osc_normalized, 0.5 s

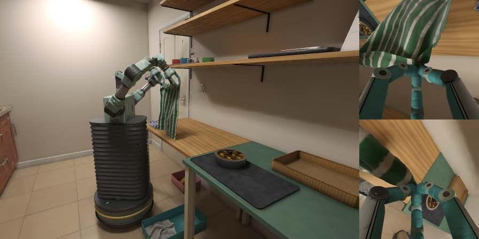R 525 -82 463, 60 17 -78, 65 -68 35, 2, tips 0 -13 142, 7 -1 146, -7 -2 145. L 360 151 462, 59 -12 -80, -58 63 -52, 2, tips 0 6 146, 10 -6 141, -5 -9 146. Base. Camera 632 -1552 546, -6 97 -24, 100 7 1

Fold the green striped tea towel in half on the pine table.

[0.255, 0.185, -0.243, 0.024, 0.045, 0.002, 0.77, 0.000, 0.000, 0.000, 0.000, 0.000, 0.000, 0.000, 0.000, 0.000, 0.256, 0.184, -0.246, 0.097, 0.054, 0.020, 0.79, 0.000, 0.000, 0.000, 0.000, 0.000, 0.000, 0.000, 0.000, 0.000, 0.000, 0.000, 0.000]
